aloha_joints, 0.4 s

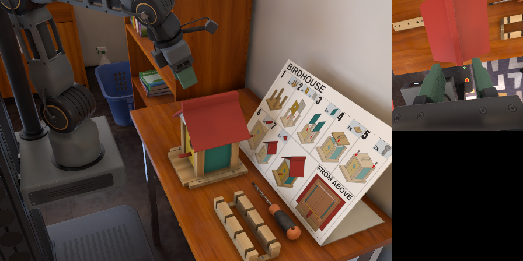R joints 42 -18 113 15 68 135, 357 -190 295, 35 -1 -94, -2 -100 1, 44. Torso joints 356. Base. Camera 82 -909 678, 32 75 -58, 92 -39 0
[0.741, -0.307, 1.975, 0.261, 1.191, 2.360, 0.46, 0.356, 0.000, 0.000, 0.000]

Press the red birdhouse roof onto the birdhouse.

done
